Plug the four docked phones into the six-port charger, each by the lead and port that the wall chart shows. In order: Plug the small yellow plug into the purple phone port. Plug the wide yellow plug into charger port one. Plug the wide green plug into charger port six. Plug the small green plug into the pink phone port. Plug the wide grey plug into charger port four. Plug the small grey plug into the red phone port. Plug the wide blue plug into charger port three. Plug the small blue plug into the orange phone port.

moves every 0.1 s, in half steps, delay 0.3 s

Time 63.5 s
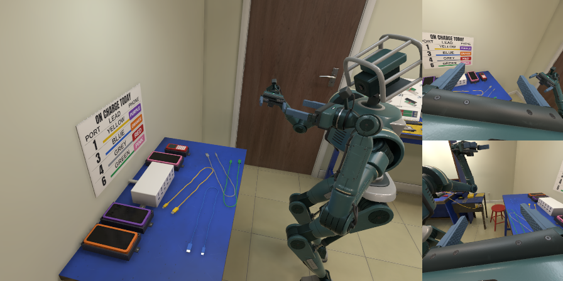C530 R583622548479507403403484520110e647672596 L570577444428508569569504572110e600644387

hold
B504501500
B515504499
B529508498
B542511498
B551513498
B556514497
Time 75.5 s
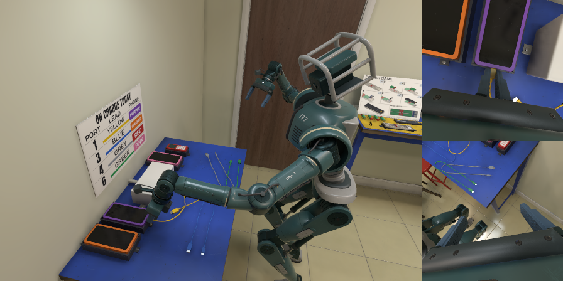C530 R563628572453582466442500581110e631635625 L447683415465593507524501597011e541638399

L509492498
L515482495500500498500
L525464498500496500500
L534450504500490502508
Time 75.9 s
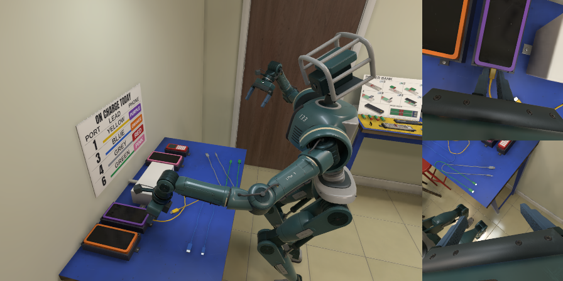C530 R563628572453582466442500581110e631635625 L447683415465593507524501597018e541638399

L534462512501480506500
L528484523500472508500
L526498531498466510500
L526500531498464510500
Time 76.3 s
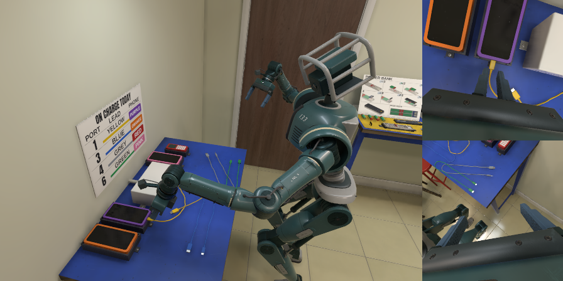C530 R563628572453582466442500581110e631635625 L453676415464593506520502598020e545636393

L528502531500464510500
L526502531500466510500
L526506531498466510500
L526506531497464512500
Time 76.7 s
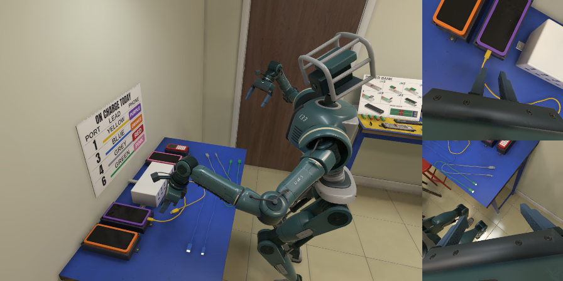C530 R563628572453582466442500581110e631635625 L459674420456590495496504600026e548637389

L528508531499464512500
L528510529500464510500
L527520527498468510500
L525530524498472508500
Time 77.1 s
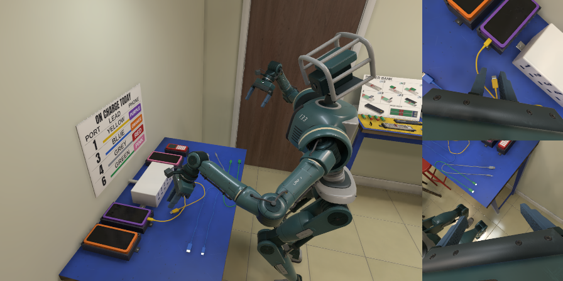C530 R563628572453582466442500581110e631635625 L464674426452586483473504596026e548640390

L520532519499480506500
L513528513499488504500
L508518508
L503506503500498500500
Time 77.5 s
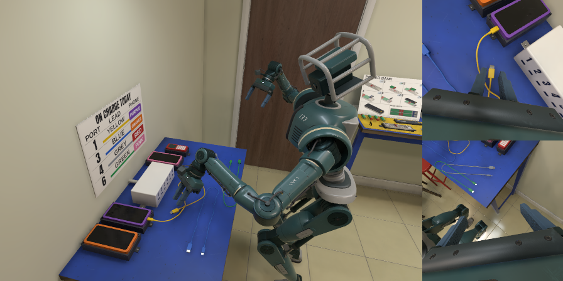C530 R563628572453582466442500581110e631635625 L470678433451581468447501585026e547645394

L500500500
hold
hold
hold
